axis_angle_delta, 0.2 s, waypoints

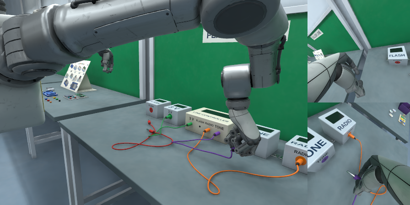R 580 -433 63, 5 47 -88, -1 -88 -47, 0, tips 18 42 121, 19 64 122, 7 49 67, -11 47 60. L 524 244 254, 3 -4 -100, -76 -64 1, 9, tips 17 -33 122, 18 -69 124, 7 -47 80, -11 -43 71. Base. Camera -13 -731 376, 63 73 -25, 76 -65 0

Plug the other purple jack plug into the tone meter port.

right position: 1.7 0.1 -0.9; rotation: 0.06 0.06 1.00 0.8; thumb: 0.4 3.5 -2.2; index: 0.8 -3.4 -2.5; middle: 0.0 0.0 0.0; ring: 0.0 -0.1 0.0
left rotation: -0.99 0.16 0.04 0.1; gripper: 0.9; thumb: 0.1 0.0 0.0; index: 0.0 0.0 0.0; middle: 0.0 0.0 0.0; ring: 0.0 0.0 0.0
